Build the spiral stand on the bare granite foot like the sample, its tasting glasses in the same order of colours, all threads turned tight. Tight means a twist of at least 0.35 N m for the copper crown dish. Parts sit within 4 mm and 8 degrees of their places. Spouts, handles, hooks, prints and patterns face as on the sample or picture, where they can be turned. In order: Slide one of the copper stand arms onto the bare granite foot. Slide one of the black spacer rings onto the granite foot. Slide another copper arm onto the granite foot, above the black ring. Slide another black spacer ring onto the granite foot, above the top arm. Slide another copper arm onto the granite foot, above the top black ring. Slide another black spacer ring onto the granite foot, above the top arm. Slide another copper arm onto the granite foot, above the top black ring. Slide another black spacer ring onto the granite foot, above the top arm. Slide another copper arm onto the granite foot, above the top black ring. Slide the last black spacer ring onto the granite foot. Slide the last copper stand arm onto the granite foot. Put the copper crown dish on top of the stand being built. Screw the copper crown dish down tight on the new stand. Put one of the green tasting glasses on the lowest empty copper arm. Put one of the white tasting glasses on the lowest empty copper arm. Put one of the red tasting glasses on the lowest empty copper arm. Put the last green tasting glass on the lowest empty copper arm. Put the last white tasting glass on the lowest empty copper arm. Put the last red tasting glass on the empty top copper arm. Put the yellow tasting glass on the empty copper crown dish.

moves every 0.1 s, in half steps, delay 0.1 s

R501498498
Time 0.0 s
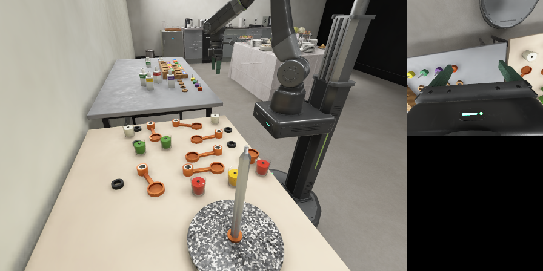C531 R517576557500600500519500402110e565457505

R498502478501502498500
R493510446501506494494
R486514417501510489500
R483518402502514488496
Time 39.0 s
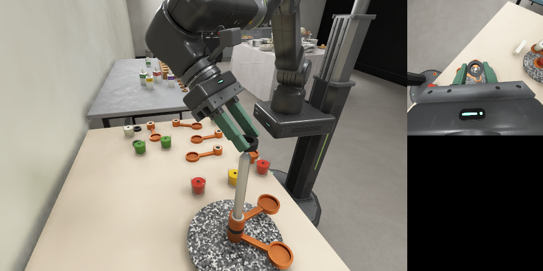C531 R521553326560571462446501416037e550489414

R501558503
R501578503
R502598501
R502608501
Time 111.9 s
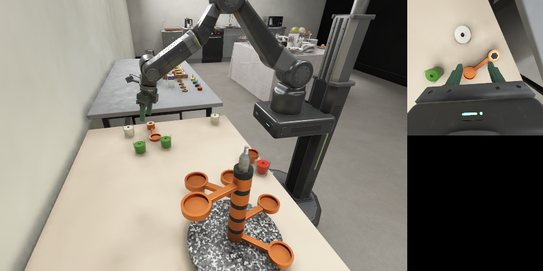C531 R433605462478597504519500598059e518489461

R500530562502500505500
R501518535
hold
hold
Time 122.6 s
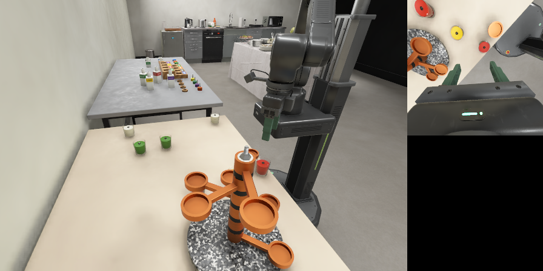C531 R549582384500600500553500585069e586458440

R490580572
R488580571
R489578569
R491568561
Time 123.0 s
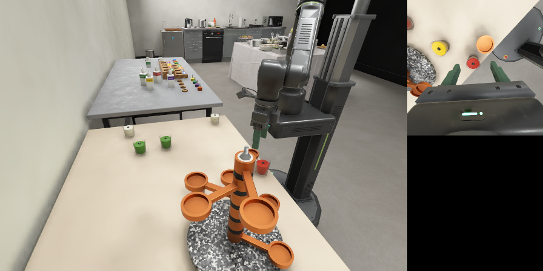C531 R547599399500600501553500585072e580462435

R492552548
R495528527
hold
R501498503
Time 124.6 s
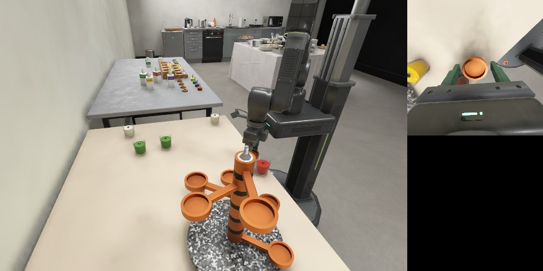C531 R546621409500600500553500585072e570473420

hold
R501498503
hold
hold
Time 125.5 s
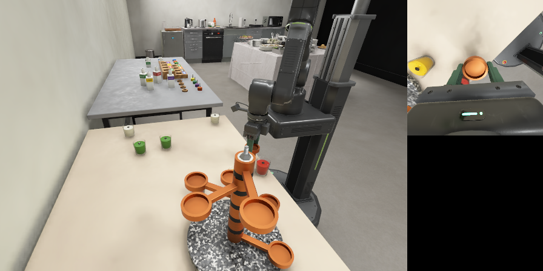C531 R546612409500600500551500586055e573468426

R483410447500472500500
R478422431500468500500
R474430422500466500500
R474430419498466499500
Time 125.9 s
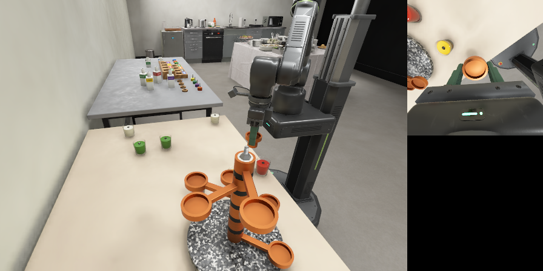C531 R542593396500600500532500595055e579461437

R475430420498466499500
R474430422500468500500
R474430422500468500500
R474428422500466500500
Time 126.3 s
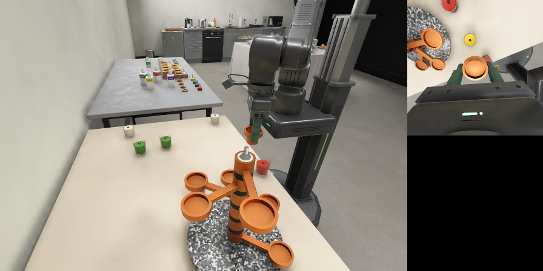C531 R536578379500600501507499600055e580461436

R474428422497466501500
R475430420497468501500
R475430420500468500500
R474430422500466500500
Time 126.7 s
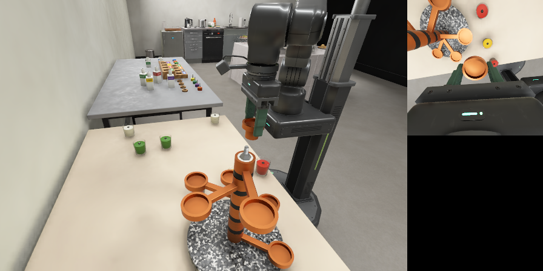C531 R531563361500600500482500598055e578464431

R474432422500466500500
R474436419498466499500
R473446412498466499500
R472458409499466502500
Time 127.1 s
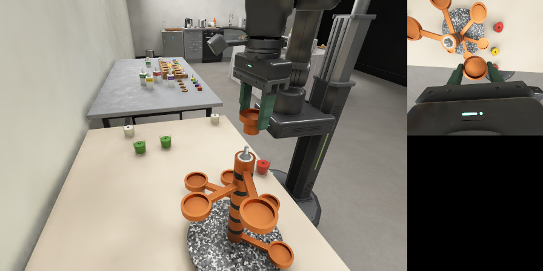C531 R525549343501600500457500590055e575471421

R475480418499470502500
R479496434497476501500
R488500464498486499500
hold
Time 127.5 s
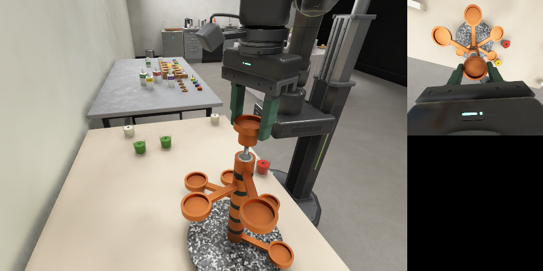C531 R520546327500600500440500580055e569485407

hold
R503498504
hold
hold
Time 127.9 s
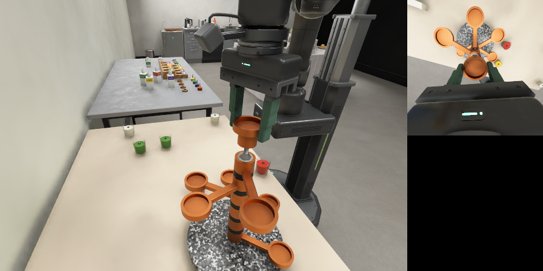C531 R519546326500600500439500579055e569487405

R501510503
R502524501
R502526501
R503518504
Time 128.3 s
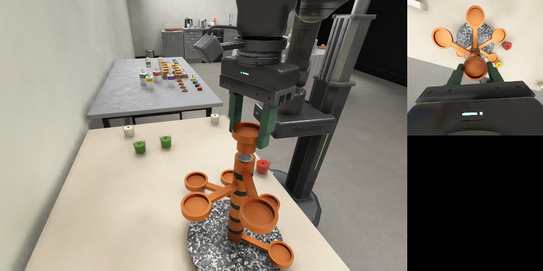C531 R519550326500600500439500579055e569488405

R503514504499500502500
R501512503
R502506501
hold
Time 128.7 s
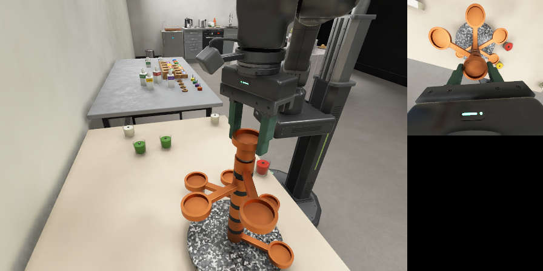C531 R520553326500600500439500579055e569487405

hold
R501504503500544500500
R501504503500588500500
R501504503500606500500
R501504503500608500500
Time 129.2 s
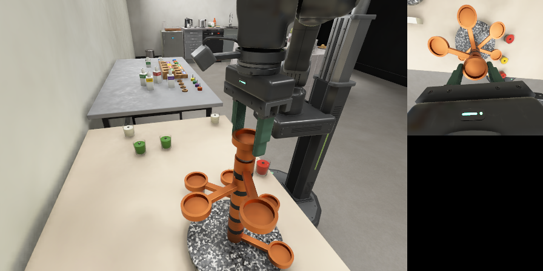C531 R520553326500600500466500594055e569488405

R501504503500608500500
R501504503500608500500
R501504503500608500500
R501504503500608500500
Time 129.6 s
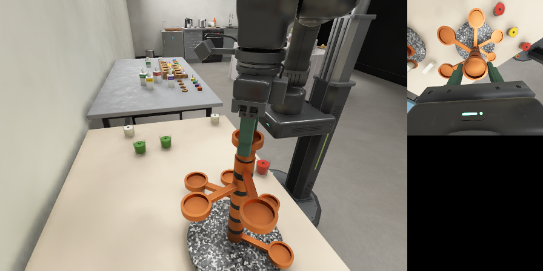C531 R520553326500600500543500590055e569488405

R501502503500608500500
R501502503500608500500
R501502503500608500500
R501502503500608500500
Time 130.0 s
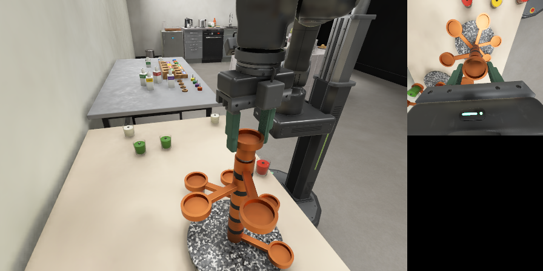C531 R520553326500600500595500532055e569488405

R501502503500608500500
R501502503500608500500
R501502503500608500500
R501502503500608500500
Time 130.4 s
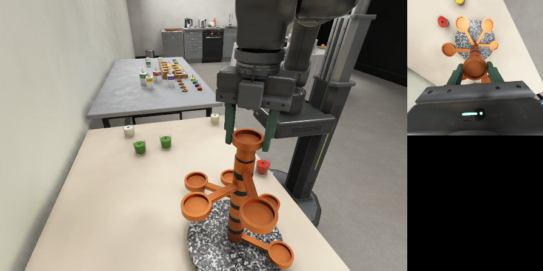C531 R519553326500600500589500455055e569488405

R501502503500608500500
R501502503500608500500
R501502503500608500500
R501500503500608500500
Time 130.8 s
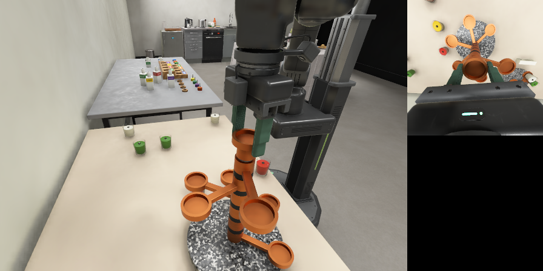C531 R519553326500600500531500405055e569488405

R501500503500608500500
R502500501500608500500
R502500501500608500500
R502500501500608500500
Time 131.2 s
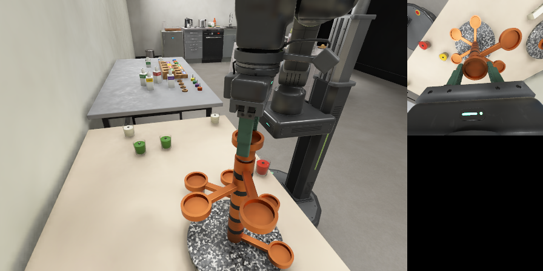C531 R519553326500600500453500412055e569488405

R502500501500606500500
R502500501500606500500
R502500501500606500500
R502500501500600500510
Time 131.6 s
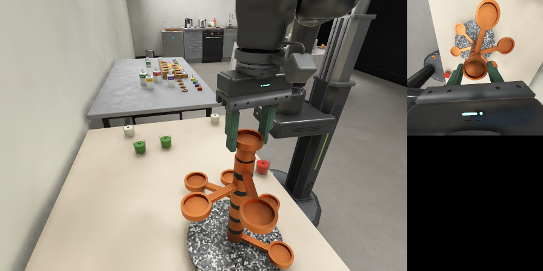C531 R519553326500600500404500471055e569488405

R502500501500562500500
R502500501500522500500
R501500503500504500500
R501496503500492500500
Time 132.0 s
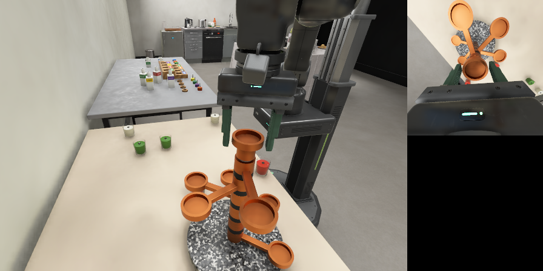C531 R520553326500600500402500519065e569488405

R501496503500454500500
R503498504500412500500
R503498504500390500500
R501498503500388500500
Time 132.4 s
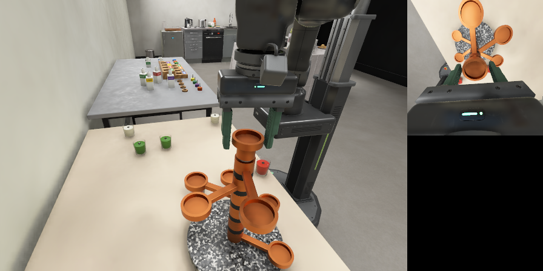C531 R519553326500600500401500486065e569488405

R501498503500388500500
R501498503500388500500
R503498504500386500500
R504498502500386500500
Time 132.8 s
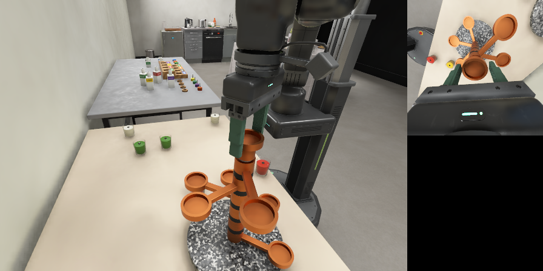C531 R519553326500600500444500417065e569488405

R502498501500388500500
R501498503500388500500
R501498503500388500500
R503498504500388500500
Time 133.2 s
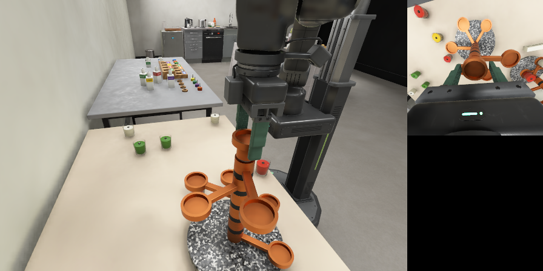C531 R519553326500600500525500403065e569488405

R503498504500388500500
R501498503500386500500
R501498503500386500500
R501498503500388500500
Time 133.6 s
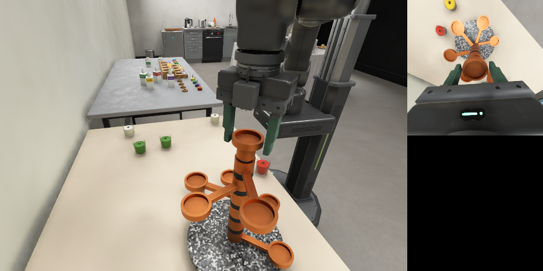C531 R519553326500600500589500454065e569488405

R502498501500388500500
R502498501500388500500
R503498504500388500500
R503498504500388500500
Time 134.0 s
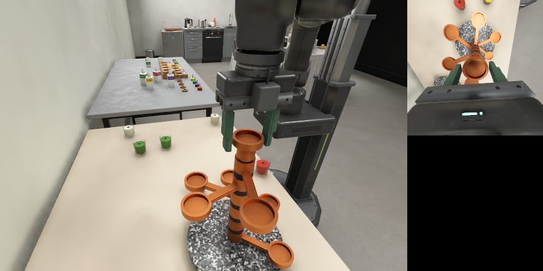C531 R519553326500600500594500535065e569488405

R501498503499388502500
R501498503499388502500
R503496504500386500500
R504496502500386500500
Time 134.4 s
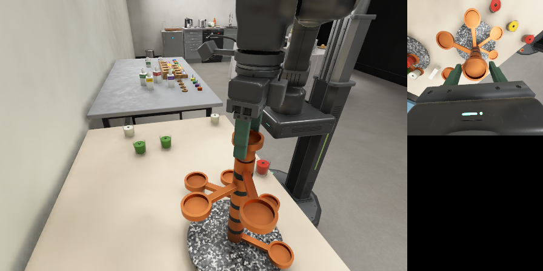C531 R519553326500600500537500593065e569487405

R502498501500388500500
R501498503500388500500
R501498503500388500500
R501498503500396500500
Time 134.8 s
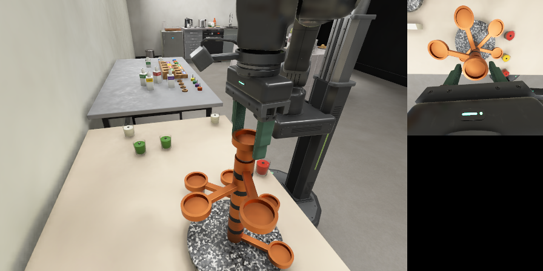C531 R520553326500600500456500590065e569488405

R501498503500434500500
R501498503500474500500
hold
R504498502500500500476
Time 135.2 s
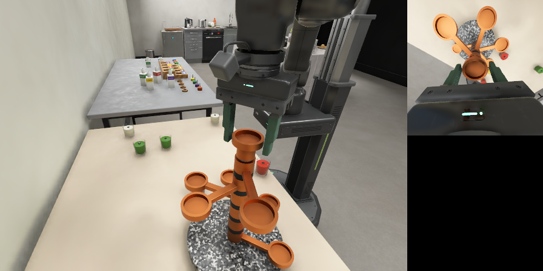C531 R519553326500600500418500557065e569488405

hold
hold
R501498503
hold
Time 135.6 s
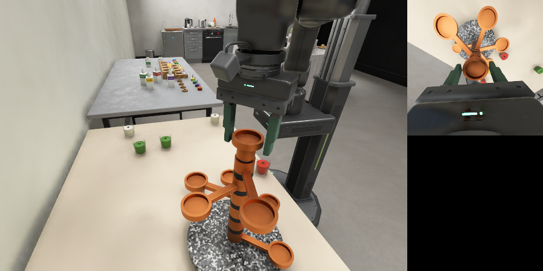C531 R520553326500600501418500557065e569488405

hold
hold
hold
R501498503497548501500
R501498503497594501500
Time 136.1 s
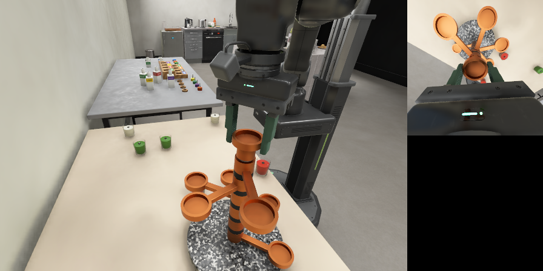C531 R519553326500600500420500560055e569488405

R501498503500612500500
R501498503500612500500
R501498503499612502500
R501498503499612502500
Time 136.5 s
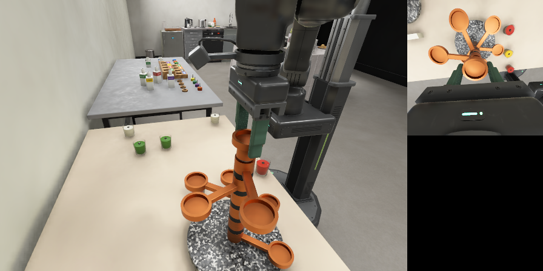C531 R519553326500600500489500599055e569488405

R501498503499612502500
R502498501499614502500
R502498501499614502500
R502498501500612500500
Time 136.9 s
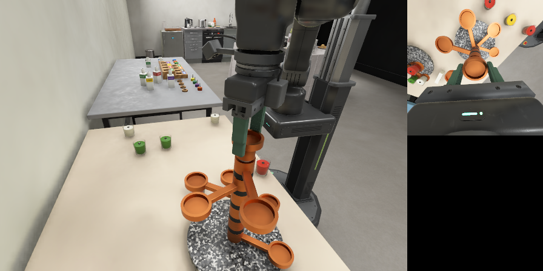C531 R519553326500600500567500574055e569488405

R501498503500612500500
R501498503500612500500
R501498503500612500500
R501498503500614500500
